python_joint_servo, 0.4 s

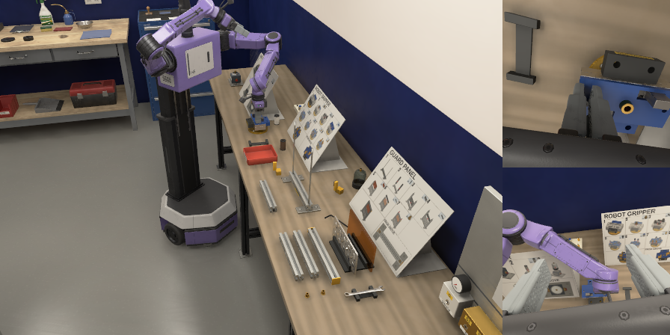R joints 130 39 101 116 86 69 18, 388 48 560, 47 67 -57, 82 -57 0, 94. L joints 93 32 68 106 63 82 -81, 447 85 85, 0 0 -100, -75 66 0, 8. Torso joints 815. Base. Camera 1741 -1558 1138, -53 65 -54, 78 63 -2
right.servo_j([2.270, 0.686, 1.758, 2.033, 1.506, 1.200, 0.309])
right.gripper.move(0.094)
left.servo_j([1.623, 0.560, 1.183, 1.842, 1.107, 1.433, -1.416])
left.gripper.move(0.008)
torso.move(0.815)
base.move(0.000, 0.000, 0.000)

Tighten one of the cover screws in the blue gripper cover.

right.servo_j([2.271, 0.685, 1.759, 2.030, 1.508, 1.202, 0.306])
left.servo_j([1.643, 0.552, 1.163, 1.842, 1.123, 1.426, -1.496])
left.gripper.move(0.023)
torso.move(0.814)
